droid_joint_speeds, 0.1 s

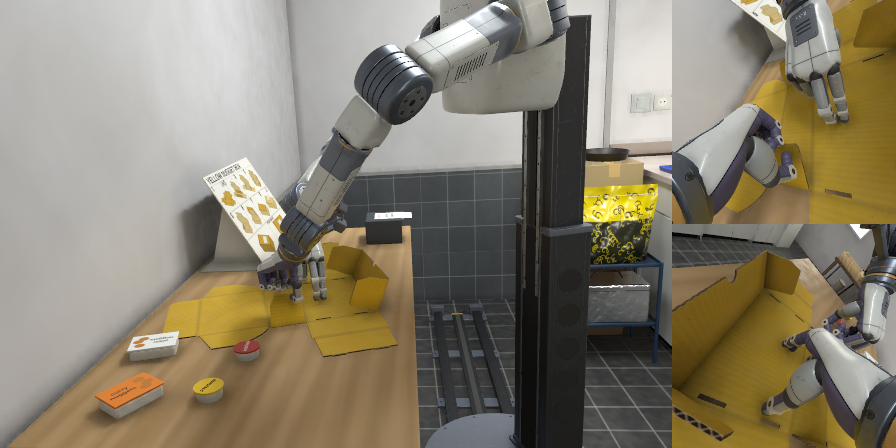R joints 45 25 -84 70 -89 39 119, 475 -35 815, 1 1 -100, 3 100 1, 95, tips 15 -9 124, 24 101 126, 7 100 124, -10 41 65, -21 40 59. L joints 73 21 -134 67 17 9 70, 555 73 837, 0 -9 -100, -48 88 -8, 0, tips 17 -26 106, 20 -35 72, 6 -43 75, -10 -40 66, -21 -39 59. Torso joints 875. Base. Camera 633 1199 1275, -17 -96 -24, -98 19 -7

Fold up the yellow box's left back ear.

[0.00, 0.00, 0.00, 0.00, -0.01, 0.00, 0.01, 0.04, 0.000, 0.000, 0.000, 0.000, 0.000, 0.000, 0.000, 0.000, 0.000, 0.000, 0.000, 0.000, 0.000, 0.000, 0.000, -0.30, -0.24, 0.08, -0.47, 0.00, 0.11, -0.04, 1.00, 0.000, 0.000, 0.000, 0.000, 0.000, 0.000, 0.000, 0.000, 0.000, 0.000, 0.000, 0.000, 0.000, 0.000, 0.000, 0.001, 0.000, 0.000, 0.00]
